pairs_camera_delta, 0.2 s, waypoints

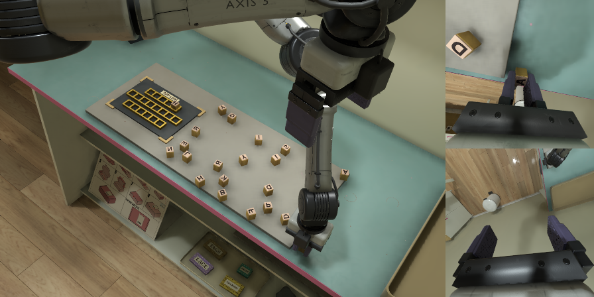R 128 -45 587, -6 67 74, 74 -46 48, 94. L 200 240 1218, -6 68 73, 83 44 -34, 19. Base. Camera 1082, 6 -67 -74

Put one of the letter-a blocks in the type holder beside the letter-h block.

R: position x=+1 y=+0 z=+0 | L: position x=+1 y=-22 z=-22 rotation rx=+0.1 ry=-0.1 rz=+0.0 grip=-19 | base forward=+0 left=+0 turn_left=+0.0
